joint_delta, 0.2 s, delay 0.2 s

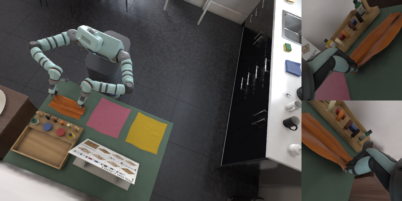R joints 115 60 -69 103 96 -100 102, 653 -112 850, 2 0 -100, 100 -3 2, 0, tips 14 31 105, 18 40 105, 3 37 105. L joints 114 60 -68 105 96 -100 101, 644 103 850, 2 0 -100, -100 3 -2, 0, tips 12 -32 106, 18 -44 106, 3 -40 106. Torso joints 49. Base. Camera 1064 553 2214, -45 1 -89, -35 92 19

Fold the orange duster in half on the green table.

R521490517447528498439500t502530485i497481490m501492495 L530484504444525480487500t504467484i498520490m502511493 B500500500
